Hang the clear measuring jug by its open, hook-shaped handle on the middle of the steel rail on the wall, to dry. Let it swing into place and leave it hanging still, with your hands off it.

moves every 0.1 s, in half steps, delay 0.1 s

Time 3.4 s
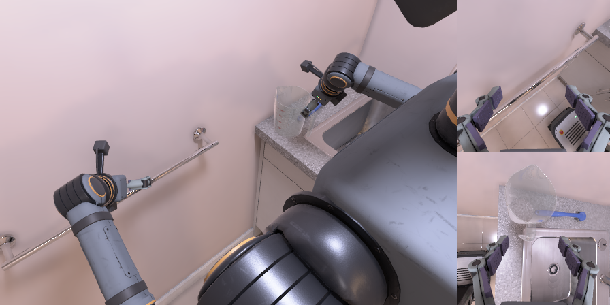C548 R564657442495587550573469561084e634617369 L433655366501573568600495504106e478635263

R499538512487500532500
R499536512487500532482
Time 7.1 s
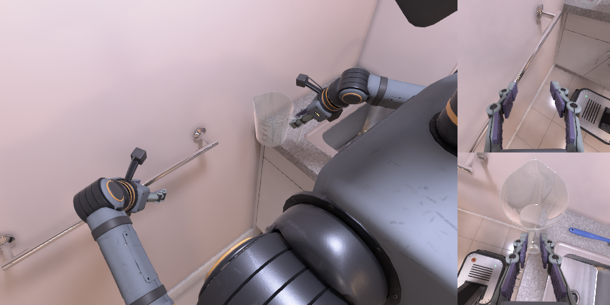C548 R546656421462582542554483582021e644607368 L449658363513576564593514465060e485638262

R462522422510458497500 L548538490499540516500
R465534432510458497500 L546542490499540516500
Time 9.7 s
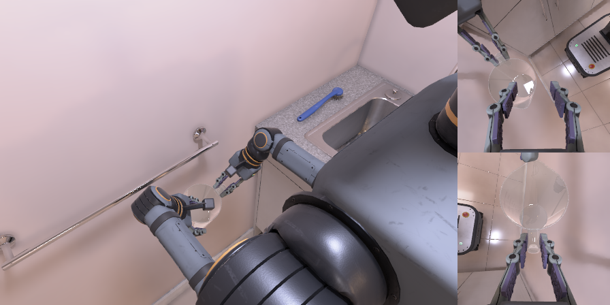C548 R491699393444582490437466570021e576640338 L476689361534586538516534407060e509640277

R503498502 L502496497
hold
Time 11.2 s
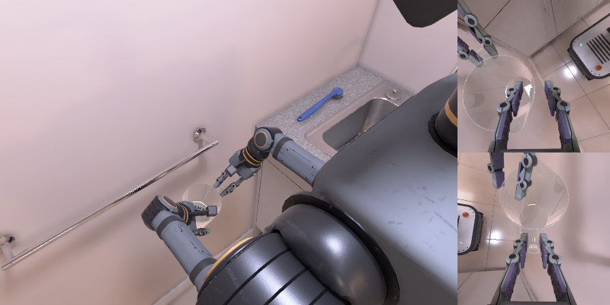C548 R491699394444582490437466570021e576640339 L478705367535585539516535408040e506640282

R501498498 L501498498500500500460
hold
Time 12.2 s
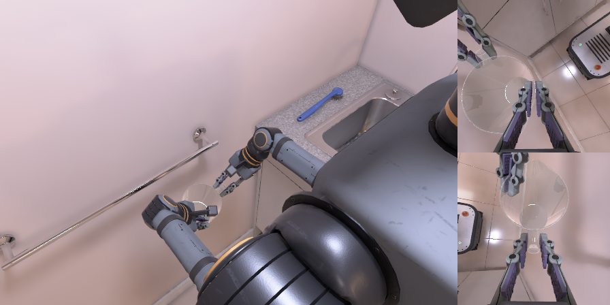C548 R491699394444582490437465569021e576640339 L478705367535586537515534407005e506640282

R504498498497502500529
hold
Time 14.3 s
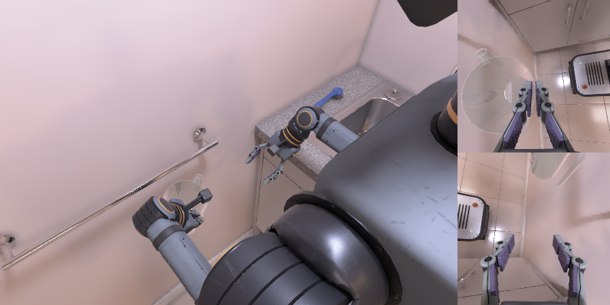C548 R520689403443582490438466570070e604639346 L475682357525584548559526423005e512641268

L497422469495458489500
L499418467495456489500
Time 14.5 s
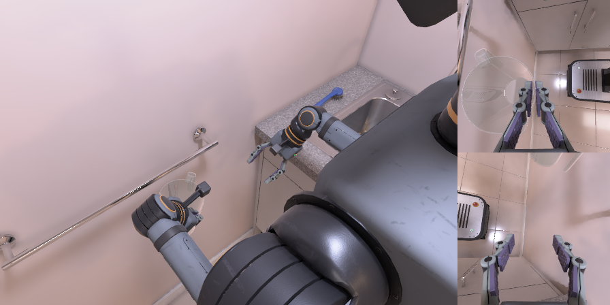C548 R521689403444582490438466570070e605639347 L475675354522584549570522431005e514641266

L497414466497456490500
R501496498 L497414466497456490500
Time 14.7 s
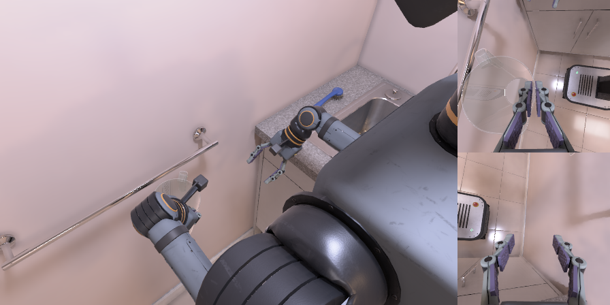C548 R521689403444582490438466570070e605639347 L475668351517585550579518442005e516640264

L495414469497456490500
L490418473500456490500
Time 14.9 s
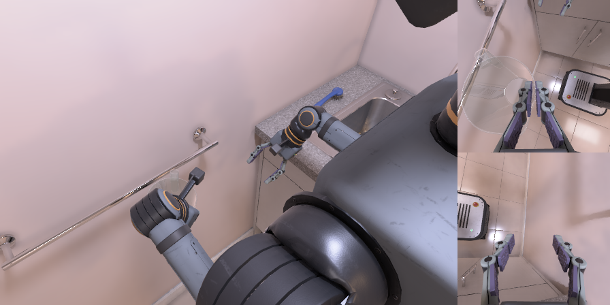C548 R521689403444582490438466570070e605639347 L474660348513585552587515453005e517640262

L481424485501456491500
L470434494503456492500
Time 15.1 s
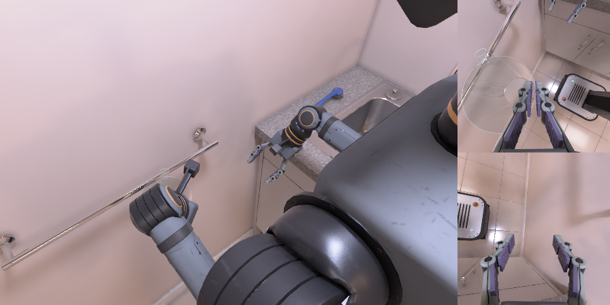C548 R521689403444582490438466570070e605639347 L473653346508585553593512466005e518640262

L460446509502454494500
L449456521503456495500
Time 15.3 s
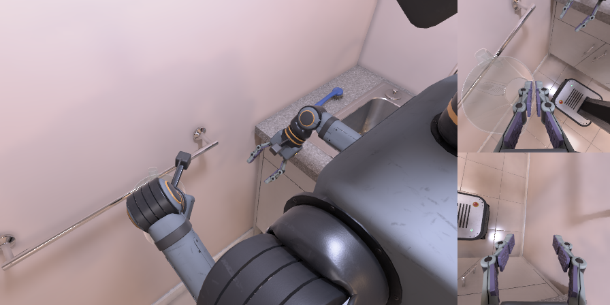C548 R521689403444582490438466570070e605639347 L470647346503584554597510479005e516640262

L439462535505456496500
L433468543507458497500
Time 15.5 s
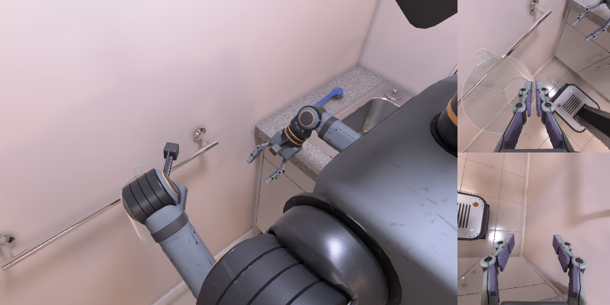C548 R521689403444582490438466570070e605639347 L466643348497584554599508493005e514641266

L439476542507464497500
L452482534506472499500
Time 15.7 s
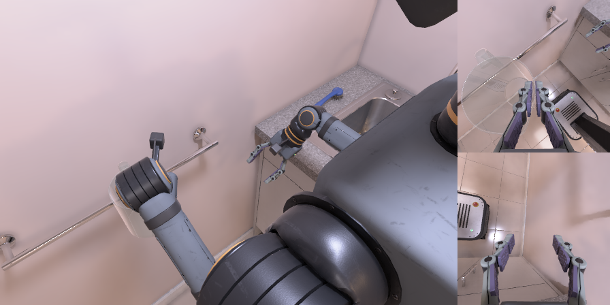C548 R521689404444582490438466570070e605639347 L459641353491583555600507506005e510641271

L472488519
R502498497 L489492505502492501500
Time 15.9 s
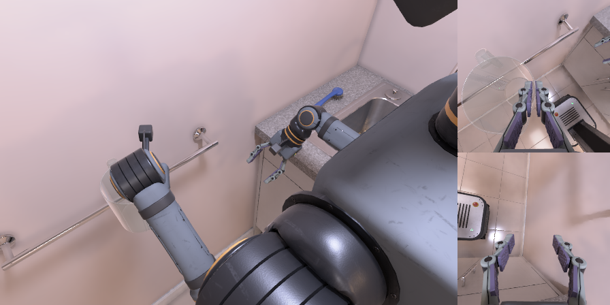C548 R521689404444582490438466570070e605639347 L455640356487582555599506514005e507641275

L500496497
hold
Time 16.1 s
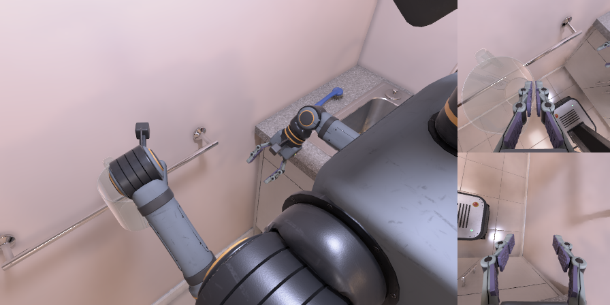C548 R521689404444582490438466570070e606639347 L454639356486582555599506516005e507641277

hold
L501516498502502504500
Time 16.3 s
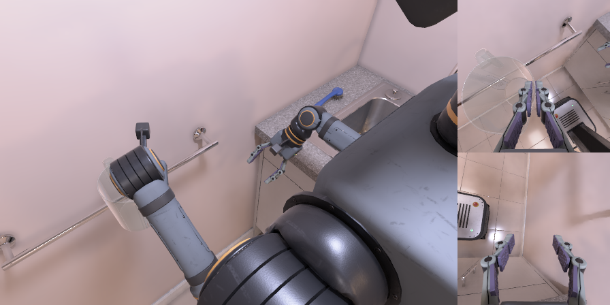C548 R521689403444582490438466570070e606639347 L455639356486582555598506516005e507641277

L501534498504504505500
L504554498505504506500
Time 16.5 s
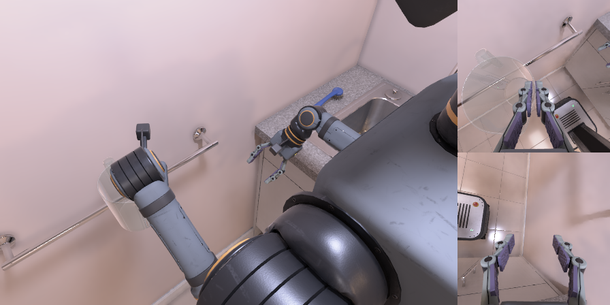C548 R521689404444582490438466570070e606639347 L454641357486582556599507516005e507641276

L503560495507504507500
L505566493507504507500
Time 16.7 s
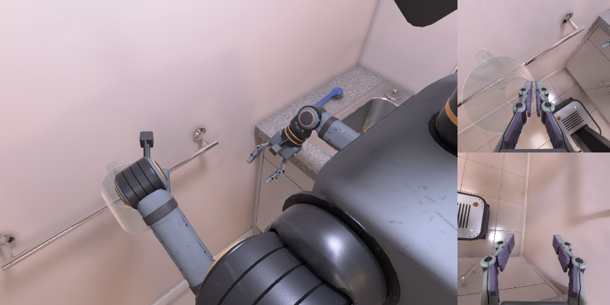C548 R521689404444582490438466570070e606639347 L455646357485581557599508514005e510641273

L506568492508502506500
L505568493510500507500
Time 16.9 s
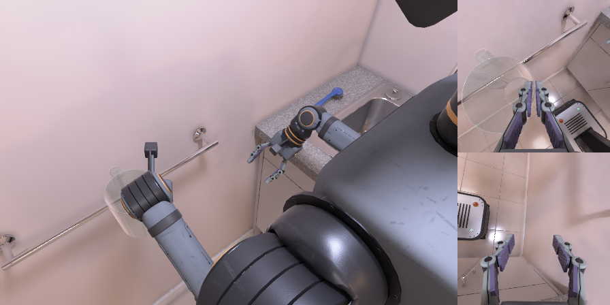C548 R521689403444582490438466570070e606639347 L455652356484579559599510513005e512641268

L505570493512500511500
L503568495514500512500
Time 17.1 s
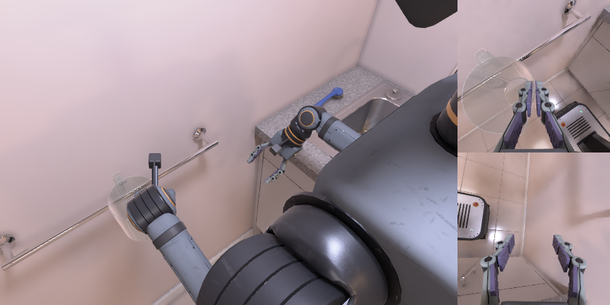C548 R521689403444582490438466570070e606639347 L455659356483577562598511514005e515640263

L503568495517500514500
L502566497520500517500
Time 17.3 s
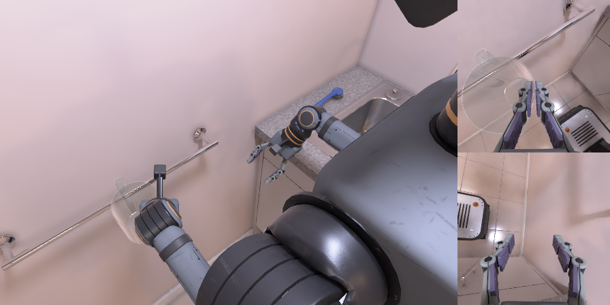C548 R521689403444582490438466570070e606639347 L455665356480573565598514514005e518640259

L501566496524500522500
L498560499526500523500
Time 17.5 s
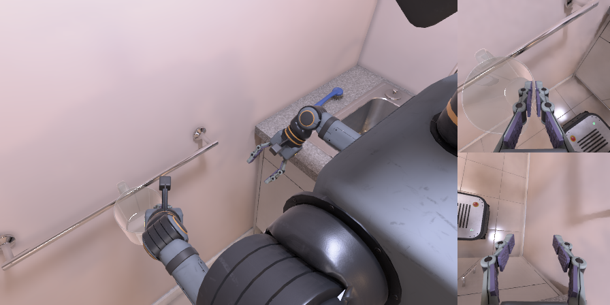C548 R521689403444582490438466570070e605639347 L455671356477568570597518515005e521639255

L497554500528500522500
L496544502527500521500
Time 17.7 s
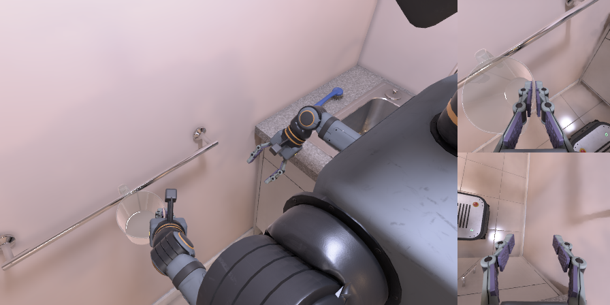C548 R521689403444582490438466570070e605639347 L455677356472560575596524516005e523637252

L495538504527498521500
L496530502521498519500
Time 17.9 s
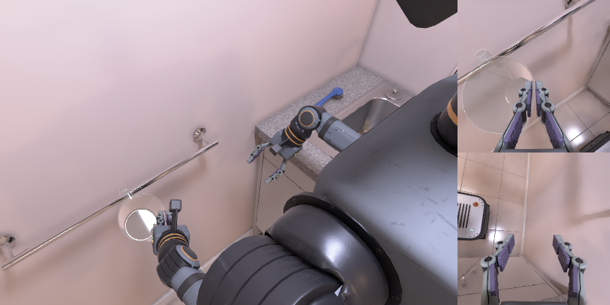C548 R521689403444582490438466570070e605639347 L455681357469551580594529518005e523637250

L496522502517498514500
L497516500512500511500
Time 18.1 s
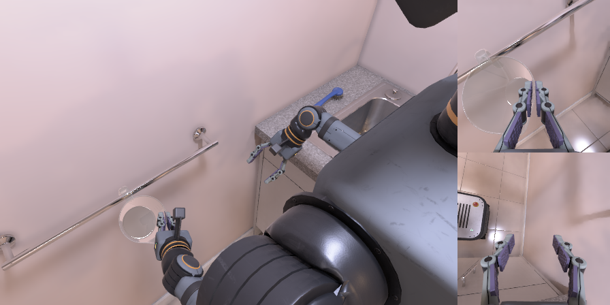C548 R521689403444582490438466570070e605639347 L454684358466543583592533521005e524637250

L497512500509500509500
L498508499505498506500
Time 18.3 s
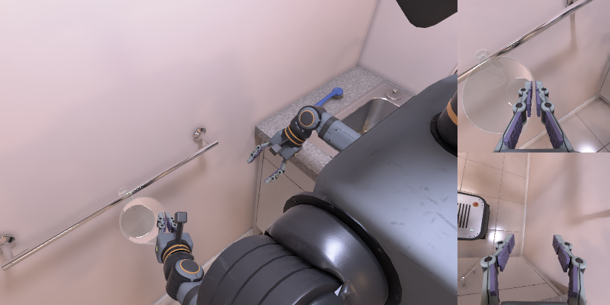C548 R521689403444582490438466570070e605639347 L454686358465539585591534522005e523637250

L500502497
hold
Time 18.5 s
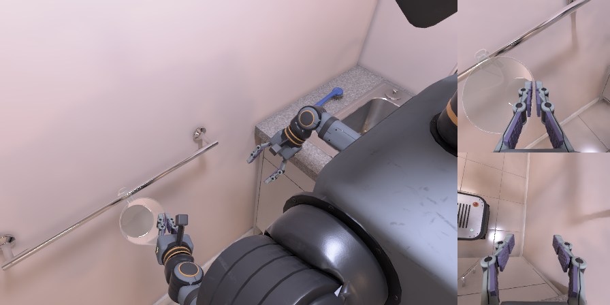C548 R521689403444582490438466570070e605639347 L454686358463537585590536523005e523637250

hold
hold
hold
